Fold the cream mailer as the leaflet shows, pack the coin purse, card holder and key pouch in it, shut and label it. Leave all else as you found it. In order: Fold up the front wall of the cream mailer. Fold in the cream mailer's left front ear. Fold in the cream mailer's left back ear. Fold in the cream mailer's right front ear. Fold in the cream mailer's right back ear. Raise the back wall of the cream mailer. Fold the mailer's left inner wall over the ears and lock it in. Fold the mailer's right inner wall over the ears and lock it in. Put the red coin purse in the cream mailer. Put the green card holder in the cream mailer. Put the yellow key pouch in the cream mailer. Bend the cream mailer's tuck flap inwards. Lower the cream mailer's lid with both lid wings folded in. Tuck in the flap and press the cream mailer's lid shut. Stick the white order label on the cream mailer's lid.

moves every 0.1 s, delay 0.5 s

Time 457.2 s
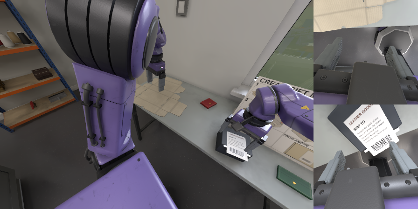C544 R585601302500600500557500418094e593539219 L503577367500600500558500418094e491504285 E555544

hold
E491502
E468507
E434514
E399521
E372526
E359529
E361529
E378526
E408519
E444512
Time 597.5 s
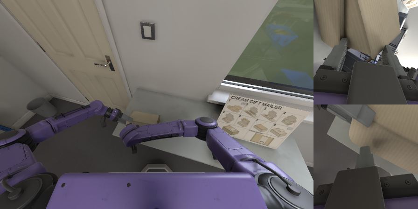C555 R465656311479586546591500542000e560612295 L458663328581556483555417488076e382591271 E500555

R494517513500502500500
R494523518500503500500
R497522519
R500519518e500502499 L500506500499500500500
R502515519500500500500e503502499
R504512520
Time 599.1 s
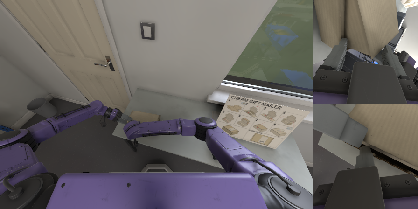C555 R464667322480586546592500540000e559613295 L457663329582555483554416488075e382592272 E500555

L498510500
hold
R500503502 L498510500499500501496
hold
L499508499499500501496
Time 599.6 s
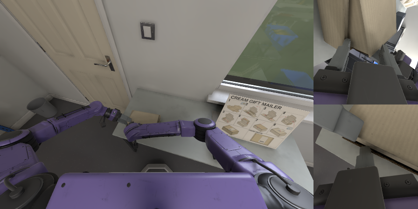C555 R464671320480586546592500540000e558613295 L456665329583554483552416488062e382592272 E500555

hold
L500506499
hold
hold
R501491492496505501500e500504497
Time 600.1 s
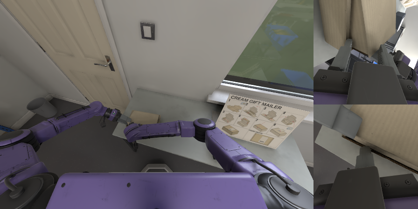C555 R464671320480586546592500539000e558614294 L456666329583554483552416489050e383593272 E500555

R503480484492510501500e500505497 L500506500500501502500
R508470483487514501500e501503498 L500505500501501508497
R514464488484517501536e503500501 L499504501503501515495
R522464496482518501500e510497503 L499501502504501521500
R531466502483520501500e518495505 L499499503505501523506
R545471508486521503500e533496504 L497501503505500522500
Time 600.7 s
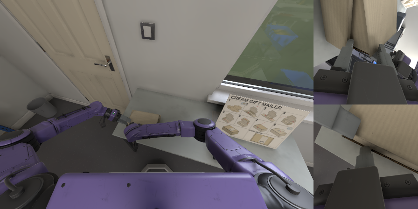C555 R464671320480587546592500539000e558614294 L456666329583554483553416489051e383593272 E500555

R557477513490522504500e547497502 L496504502505500519505
R566483516494522505500e559497497 L495508501504500517500
R571486518496523506500e564496493 L495511500504500515508
R573488519497523506500e566494488 L494517499503500512500
R574488520497523506500e566492484 L494523498502500508506
